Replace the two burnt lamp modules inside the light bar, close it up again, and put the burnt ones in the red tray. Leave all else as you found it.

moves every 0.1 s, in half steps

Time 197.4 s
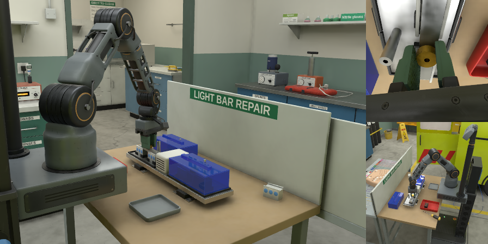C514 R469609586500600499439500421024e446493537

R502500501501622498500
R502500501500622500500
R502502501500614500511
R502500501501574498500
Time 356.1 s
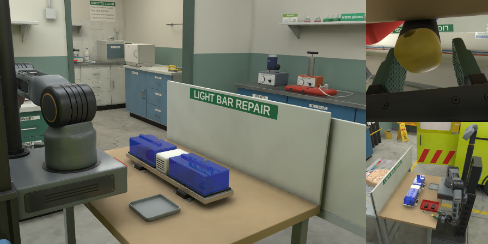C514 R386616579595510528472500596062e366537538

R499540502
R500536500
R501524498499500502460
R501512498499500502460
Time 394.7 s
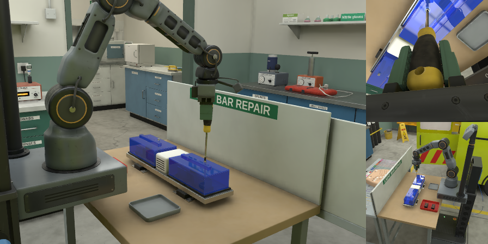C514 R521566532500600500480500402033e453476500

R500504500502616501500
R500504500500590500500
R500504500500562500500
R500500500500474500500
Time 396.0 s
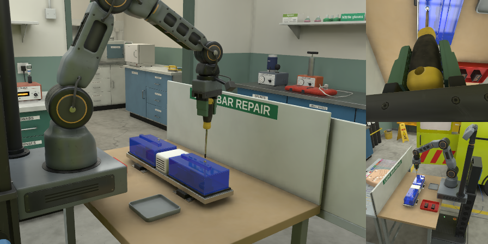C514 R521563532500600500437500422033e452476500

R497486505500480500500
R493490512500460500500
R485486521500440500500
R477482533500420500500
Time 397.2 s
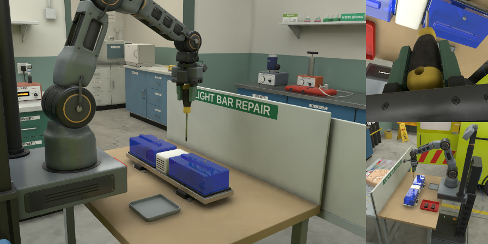C514 R504556556500600500595500468033e444474504

R465496549500392500500
R465496549500392500500
R464496548502392501500
R464498548502392501500
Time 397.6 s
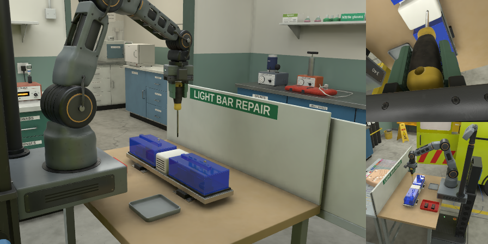C514 R496555566500600500589500545033e443475507

R464498548500392500500
R465500549500392500500
R465500549501392498500
R465502549503392499500
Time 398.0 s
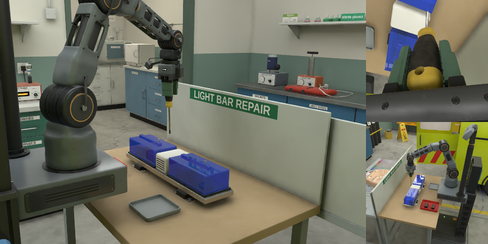C514 R489555577500600500530500596033e442476512

R464504548500392500500
R465506549500392500500
R466508547500394500500
R469510539502404501500
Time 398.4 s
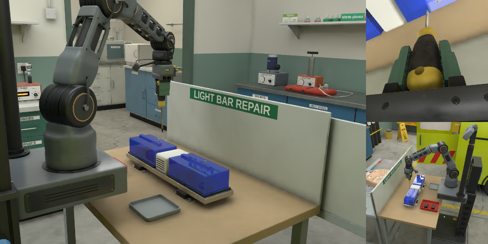C514 R481557587500600499453501589033e442478517

R476514532502418501500
R484512523500440500500
R491512515500460500500
R496514507501480498500
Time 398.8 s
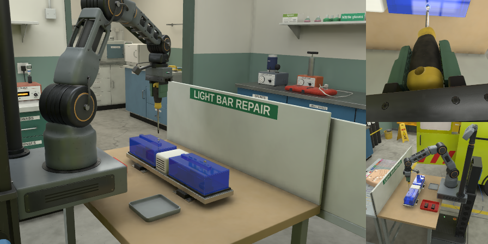C514 R478560592500600500423500563033e442480521

R499518502
R501512498
hold
hold
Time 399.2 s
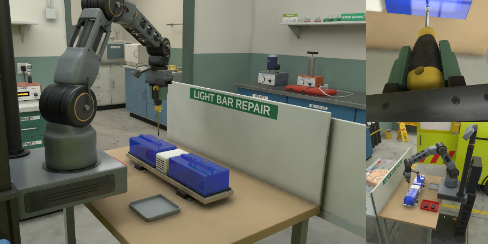C514 R478562592501600500422500563033e442480522

hold
R499508502
R501514503
R502520501
R500522500
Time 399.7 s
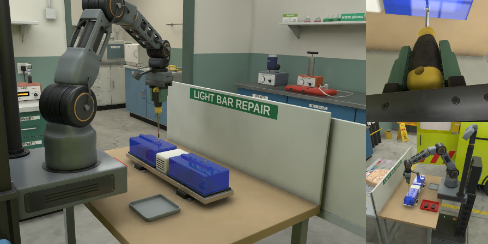C514 R478564592501600500422501563033e442481523

hold
R500506500
hold
hold
R500506500501546503500
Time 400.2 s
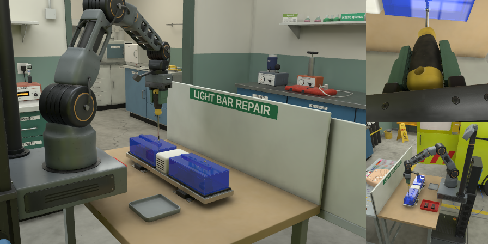C514 R478565592501600500422501563033e442481523

R500506500501592503500
R498506499499612502500
R497506501500614500500
R497506501500614500500
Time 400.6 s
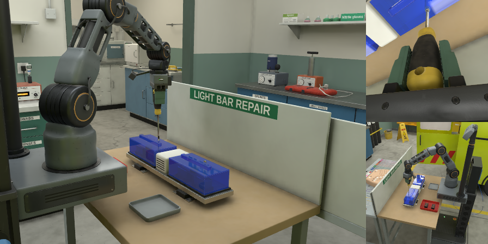C514 R478565592501600500485500599033e442481523

R500506500501616503500
R500506500501616503500
R500506500499614502500
R499506502499614502500
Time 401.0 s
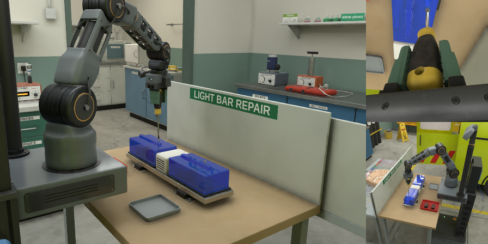C514 R478566592500600500555500584033e442481523

R499506502499616502500
R500506500499616502500
R500506500499614502500
R500506500499614502500
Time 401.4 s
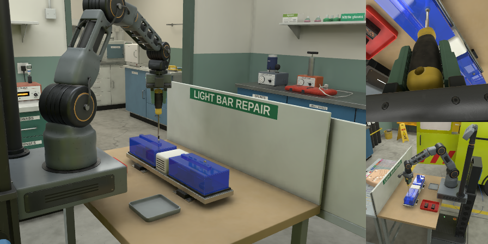C514 R478566592500600500600500505033e442481523

R500506500499616502500
R500506500499616502500
R500506500499614502500
R500506500499614502500
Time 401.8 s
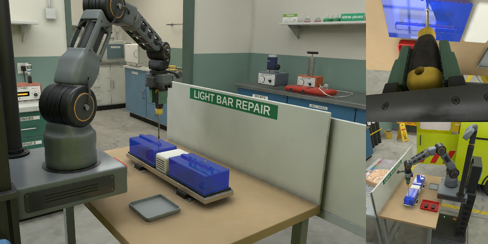C514 R478566592500600500571500429033e442481523

R500506500499614502500
R500506500499616502500
R500506500499616502500
R500506500499614502500
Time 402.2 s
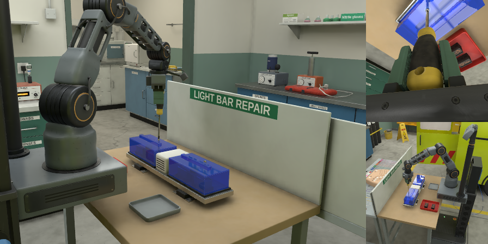C514 R478566592500600500494500400033e443481523

R498506499499614502500
R498506499499616502500
R498506499501616503500
R500506500501614503500
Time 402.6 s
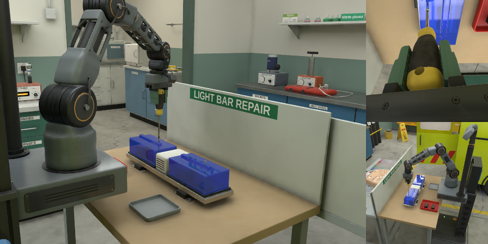C514 R478566592501600500429501430033e442481523

R500506500501614503500
R500506500501614503500
R498506499501608503500
R498506499499570502500
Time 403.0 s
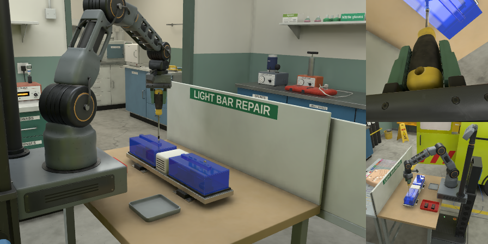C514 R478566592500600500401500514033e443481523

hold
hold
hold
R500500500502504501500
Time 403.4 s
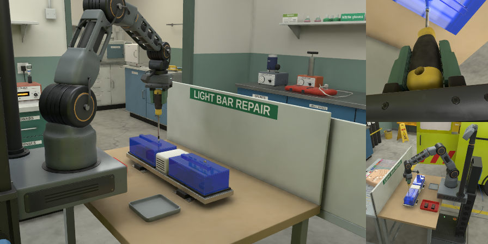C514 R478566592500600500403500525033e443481523

R500496500500498500500
R500494500500456500500
R500496500500410500500
R500498500500388500500
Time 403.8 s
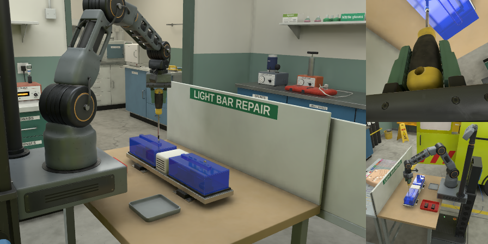C514 R478565592500600500401500483033e442481523

R499498502500382500500
R499498502500380500500
R500500500500382500500
R500500500500382500500
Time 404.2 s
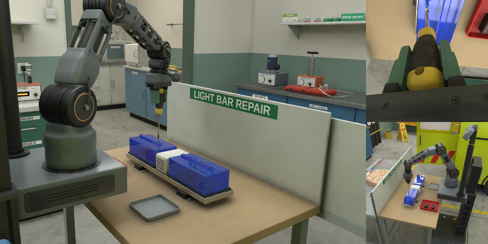C514 R478565592500600500440500420033e442481523

R500500500500382500500
R498500499500380500500
R498500499501380498500
R498500499501382498500
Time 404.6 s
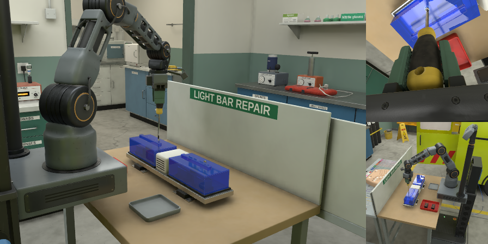C514 R478565592500600500534500406033e442481523

R500498500500382500500
R500498500500380500500
R500500500500380500500
R499500497501382498500
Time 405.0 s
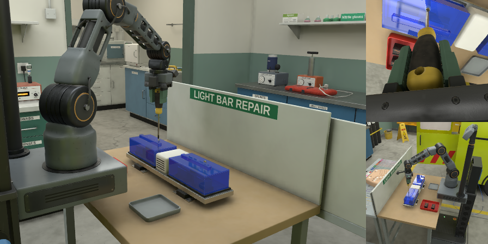C514 R478565592500600500594500466033e442481523

R499500497501382498500
R501498498500382500500
R500498500500380500500
R500500500501380498500
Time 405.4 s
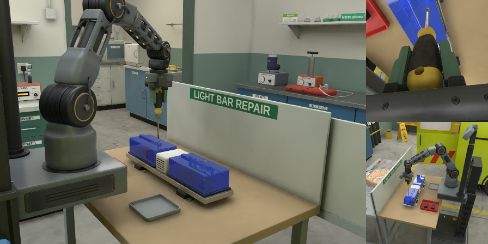C514 R478565592499600500586500551033e442481523

R501500498501380498500
R501500498501382498500
R503500499500390500500
R500504500500430500500
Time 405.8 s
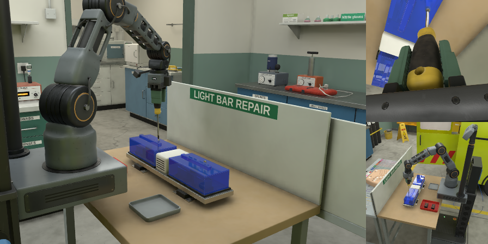C514 R478565592500600500529500596033e442481523

R500510500500482500500
R498508499500544500500
R500506500499592502500
R499506502499614502500
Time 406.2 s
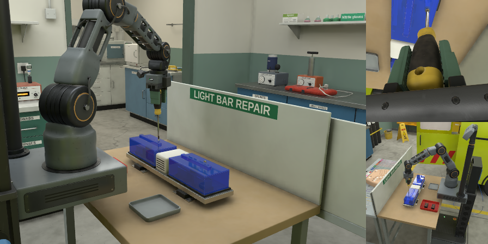C514 R478566592500600500558500581033e442481523

R499506502499620502500
R498506499499620502500
R500506500499620502500
R500506500499620502500
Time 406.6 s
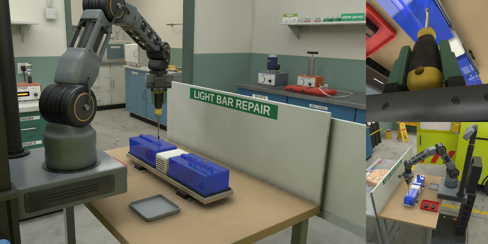C514 R478566592500600500600500508033e442481523

R500506500499620502500
R500506500499622502500
R500506500499622502500
R500506500499620502500
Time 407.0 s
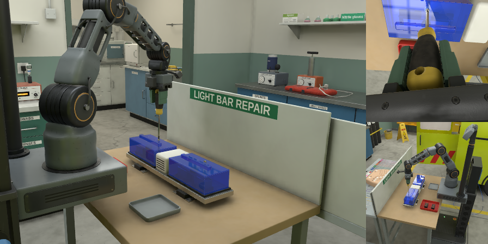C514 R478566592500600500570500429033e442481523

R500506500499620502500
R500506500499620502500
R500506500499620502500
R500506500499620502500
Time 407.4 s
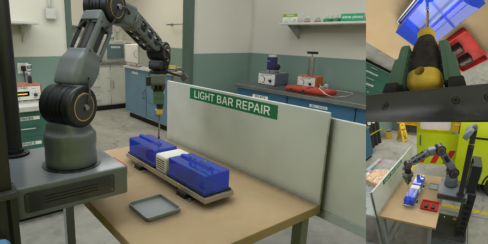C514 R478566592500600500491500400033e443481524

R501506498501622503500
R499506497501622503500
R498506499499620502500
R498506499499620502500
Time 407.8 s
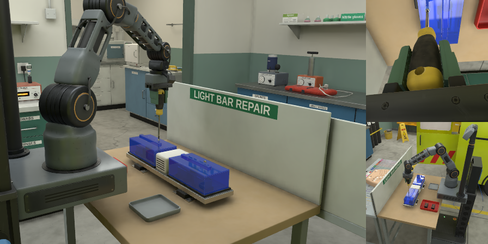C514 R478566592500600500418500443033e443481523

R498506499499620502500
R499506497501620503500
R500506500499612502500
R500506500499574502500
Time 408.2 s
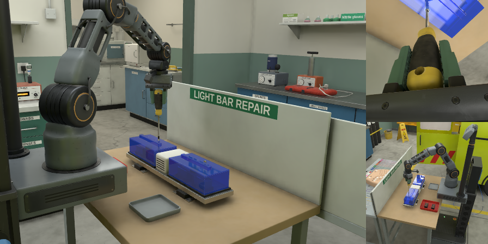C514 R478566592500600500401500513033e443481523

hold
hold
hold
R498500499500506500500
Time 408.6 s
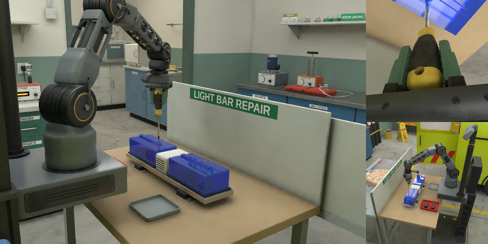C514 R478566592500600500403500525033e443481523

R498494499500500500500
R500494500500456500500
R500496500500410500500
R500500500500388500500
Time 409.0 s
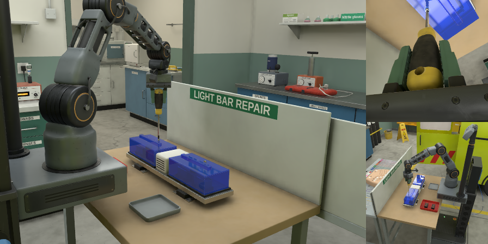C514 R478565592500600500400500494033e442481523

R499500502500382500500
R499498502500380500500
R500498500500380500500
R500500500500382500500
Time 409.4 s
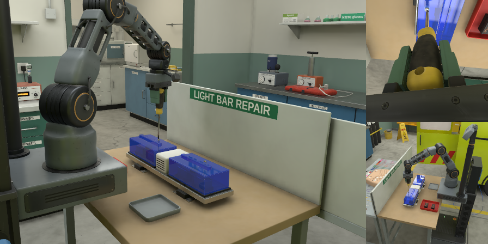C514 R478565592500600500450500413033e442481523

R500500500500382500500
R500500500500382500500
R498500499500380500500
R498500499501380498500
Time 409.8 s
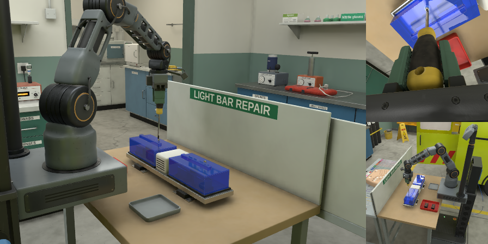C514 R478565592500600500534500406033e442481523

R498500499501382498500
R500498500500382500500
R500498500500380500500
R501500498500380500500
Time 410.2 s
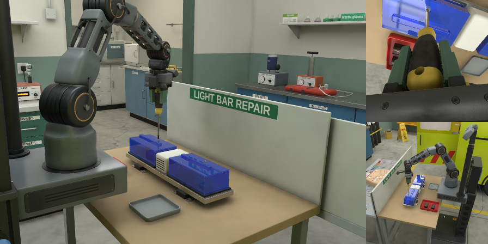C514 R478565592500600500594500466033e442481523

R499500497501382498500
R501500498501382498500
R501498498500380500500
R501498498500380500500
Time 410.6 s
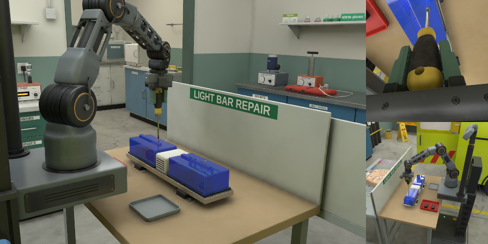C514 R478565592499600500586500551033e442481523

R500500500501382498500
R500500500501382498500
R500500500501388498500
R503504499500430500500
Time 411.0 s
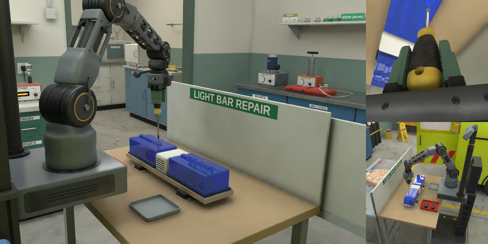C514 R478565592500600500522500598033e442481523

R501508498500482500500
R500508500500544500500
R498506499499592502500
R499506502499614502500
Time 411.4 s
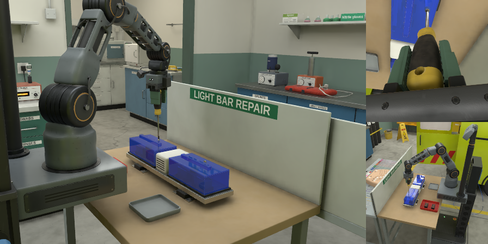C514 R478566592500600501549499587033e442481523

R499506502499620502500
R497506501499620502500
R498506499499620502500
R500506500499620502500
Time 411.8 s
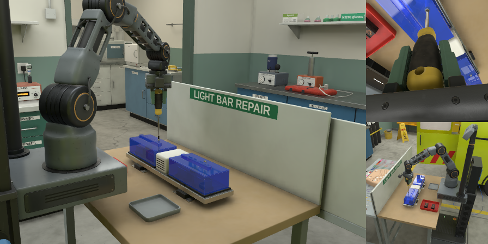C514 R478566592500600500600499508033e442481523

R500506500499620502500
R500506500499622502500
R500506500499622502500
R500506500499620502500
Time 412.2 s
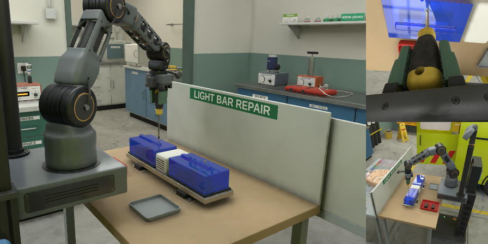C514 R478566592500600500570500429033e442481523

R500506500499620502500
R500506500499620502500
R500506500499620502500
R500506500499620502500
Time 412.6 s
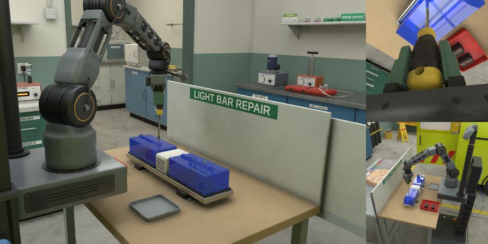C514 R478566592500600500491500400033e443481524

R501506498501620503500
R499506497501620503500
R498506499499622502500
R498506499499620502500
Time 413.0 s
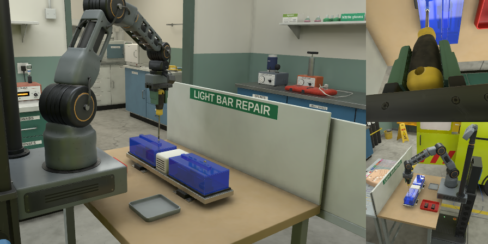C514 R478566592500600500425500434033e443481523

R498506499499620502500
R499506497499620502500
R500506500499614502500
R500506500499572502500
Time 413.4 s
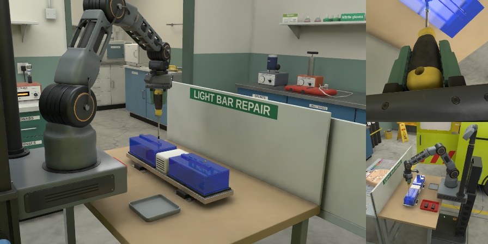C514 R478566592500600500402500520033e443481523

R500506500500528500500
hold
hold
R500500500500504500500
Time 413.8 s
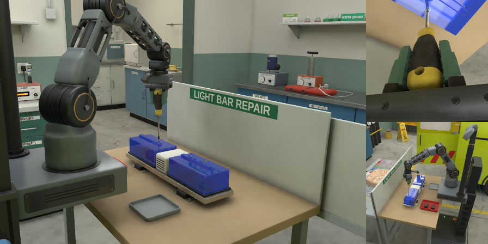C514 R478566592500600500403500525033e443481523

R500494500500500500500
R500494500500458500500
R500496500500410500500
R500500500500386500500
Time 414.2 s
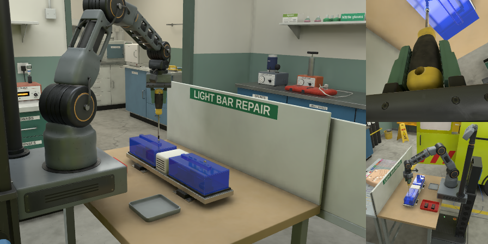C514 R478565592500600500401500483033e442481523

R499500502500382500500
R498500499500380500500
R500498500500380500500
R500498500500382500500
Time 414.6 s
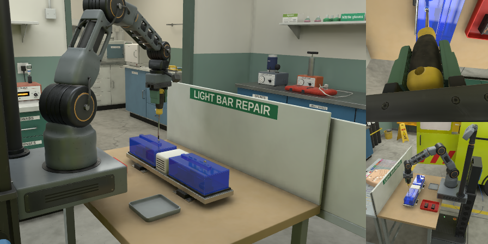C514 R478565592500600500441500419033e442481523

R500500500500382500500
R498500499500382500500
R498500499500382500500
R498500499500380500500
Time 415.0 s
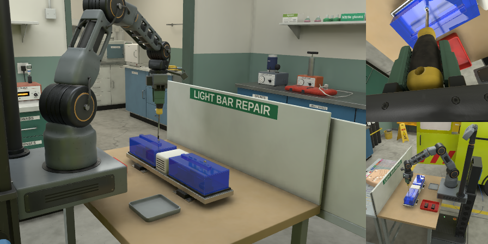C514 R478565592500600500534500406033e442481523

R500500500500380500500
R500500500501382498500
R500500500501382498500
R499500497500380500500
